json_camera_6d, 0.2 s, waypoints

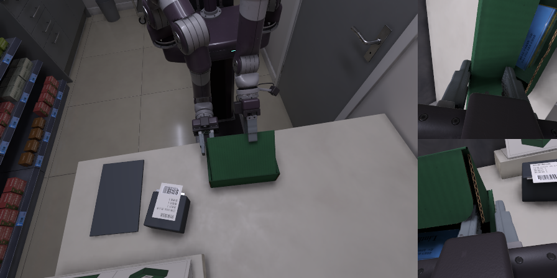R -2 42 725, 10 91 -41, -99 12 2, 24. L 138 -13 673, 13 94 32, -1 -32 95, 47. Base. Camera 1605, -9 -49 -87
{"right": {"position": [-0.002, 0.042, 0.725], "rotation": [-0.071, -0.400, -0.914, -0.992, 0.122, 0.024], "gripper": 0.024}, "left": {"position": [0.138, -0.013, 0.673], "rotation": [-0.991, 0.127, 0.030, -0.012, -0.320, 0.947], "gripper": 0.047}, "base": [0.000, 0.000, 0.000]}

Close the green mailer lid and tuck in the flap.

{"right": {"position": [-0.003, 0.033, 0.729], "rotation": [-0.072, -0.394, -0.916, -0.992, 0.124, 0.024], "gripper": 0.024}, "left": {"position": [0.138, -0.014, 0.672], "rotation": [-0.991, 0.128, 0.025, -0.017, -0.313, 0.950], "gripper": 0.046}, "base": [0.000, 0.000, 0.000]}
